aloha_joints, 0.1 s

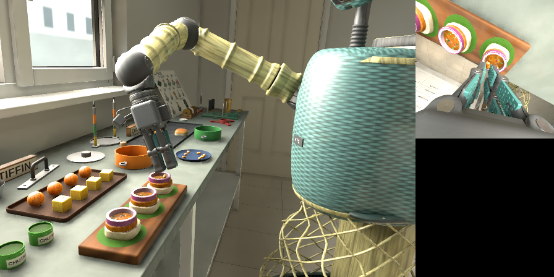R joints 116 16 68 99 137 66 79, 618 166 95, -31 24 -92, -25 -95 -17, 9. Torso joints 476. Camera 640 855 331, -17 -95 -24, -99 16 5
[2.016, 0.272, 1.191, 1.720, 2.387, 1.149, 1.384, 0.08, 0.476]

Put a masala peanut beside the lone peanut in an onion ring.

[2.011, 0.272, 1.185, 1.728, 2.381, 1.139, 1.386, 0.05, 0.476]
